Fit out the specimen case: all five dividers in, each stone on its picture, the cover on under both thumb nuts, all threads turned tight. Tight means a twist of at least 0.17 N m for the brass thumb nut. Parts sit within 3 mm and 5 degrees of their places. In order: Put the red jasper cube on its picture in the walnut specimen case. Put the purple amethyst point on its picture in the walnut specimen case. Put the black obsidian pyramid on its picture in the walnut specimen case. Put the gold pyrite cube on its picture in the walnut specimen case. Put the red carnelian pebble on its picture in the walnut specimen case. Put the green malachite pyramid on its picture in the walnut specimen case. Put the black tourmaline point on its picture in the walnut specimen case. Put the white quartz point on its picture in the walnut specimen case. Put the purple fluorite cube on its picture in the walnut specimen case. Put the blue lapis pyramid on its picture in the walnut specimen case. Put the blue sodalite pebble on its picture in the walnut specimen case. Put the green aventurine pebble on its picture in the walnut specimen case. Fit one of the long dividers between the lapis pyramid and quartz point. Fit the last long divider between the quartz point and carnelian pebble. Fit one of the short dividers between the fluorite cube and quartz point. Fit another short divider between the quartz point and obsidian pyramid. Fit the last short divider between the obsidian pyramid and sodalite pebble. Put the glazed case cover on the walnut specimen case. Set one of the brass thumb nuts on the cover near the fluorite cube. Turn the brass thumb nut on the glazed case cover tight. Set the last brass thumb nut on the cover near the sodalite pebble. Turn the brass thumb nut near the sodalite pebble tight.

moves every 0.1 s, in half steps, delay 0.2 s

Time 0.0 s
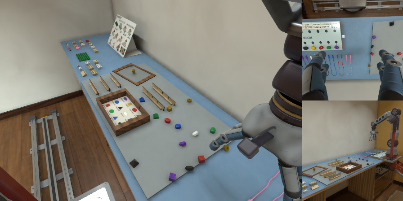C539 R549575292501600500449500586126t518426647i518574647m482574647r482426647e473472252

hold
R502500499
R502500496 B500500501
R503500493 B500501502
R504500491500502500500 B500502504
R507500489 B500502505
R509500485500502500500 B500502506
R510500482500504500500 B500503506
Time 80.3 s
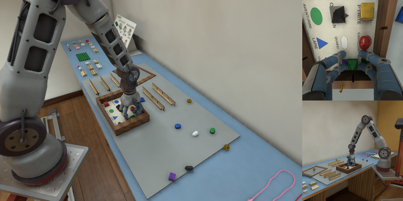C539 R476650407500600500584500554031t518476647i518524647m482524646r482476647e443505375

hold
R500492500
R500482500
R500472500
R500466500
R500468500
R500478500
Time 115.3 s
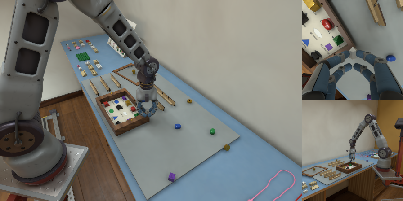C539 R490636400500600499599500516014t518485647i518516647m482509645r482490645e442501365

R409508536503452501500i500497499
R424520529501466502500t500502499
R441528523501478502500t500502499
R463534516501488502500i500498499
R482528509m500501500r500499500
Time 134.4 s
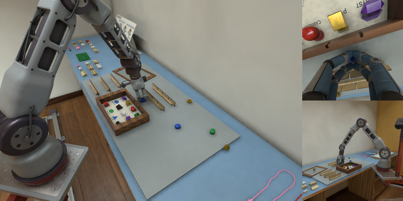C539 R488650444520598507473499596000t518494647i518506647m482507646r482494647e442514392

Ri500494498
R503500501t500505498
R498498501i500493497
R497492499i500493497
R497482499
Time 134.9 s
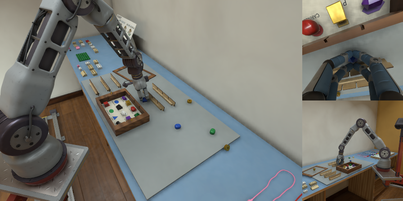C539 R490650444520598507473499596000t518494647i518506647m482507646r482494647e443515392

R497474499t500505498i500492497
R497472499
R499478498
R500488500
Ri500493497
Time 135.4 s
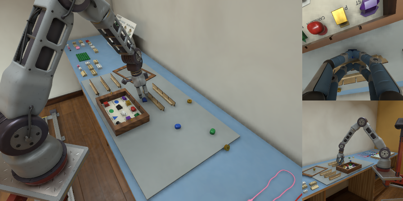C539 R489644444520598507473499596000t518494647i518506647m482507646r482494647e440512389

hold
Ri500494497
Rt500504498m500496498r500504498
R498500501499500503500t500495500i500503500m500504500r500496500
R497500499499500506500t500480501i500519501m500518501r500481501
R497500499498502508500t500471500i500529500m500527500r500472500
R497500499496502509500t500475499i500527499m500524500r500474500
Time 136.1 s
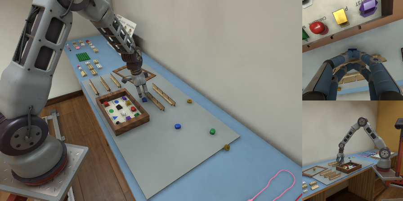C539 R489644444518598506473499596000t518491647i518507647m482509646r482493646e441512389

R497500499496500512500t500487499i500516499
R497500499497500514500
R497502499497502514500r500498500
R497502499496502512500
R497502499496500512500t500501500
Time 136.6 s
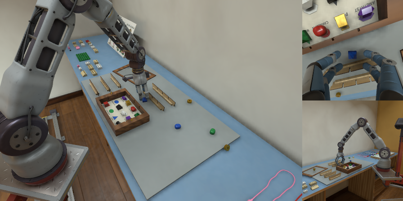C539 R488644444507600503475499597056t518464647i518536647m482535647r482464647e443513390

R496500500497500511500
R496504500
R494506499
hold
R500502500
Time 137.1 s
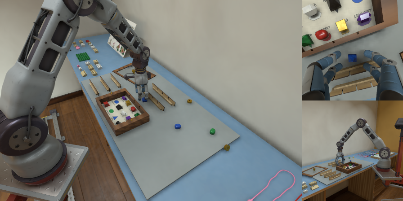C539 R486644444500600500475500597055t518464647i518536647m482535647r482464647e445515391

R500502500
R500502500
hold
hold
hold
hold
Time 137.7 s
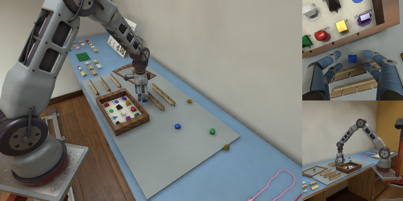C539 R486645444500600500475500597055t518464647i518536647m482535647r482464647e445515391

hold
R500514500498500501500t500504500i500496500m500497500r500504500
R502530499498500504500t500507500i500493500m500493500r500507500
R502538499t500510500i500490500m500490500r500510500
R502534499499498503500t500511500i500489500m500488500r500511500
R500526500t500511500i500488500m500488500r500512500
R500516500t500511500i500488500m500489500r500511500
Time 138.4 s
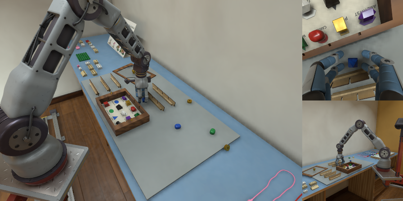C539 R486652443498600499474500597036t518474647i518527647m482526647r482474647e448520394

Rt500504499i500494499m500494499r500506499
Rt500502498i500496498m500495498r500506498
Rt500500499
hold
hold
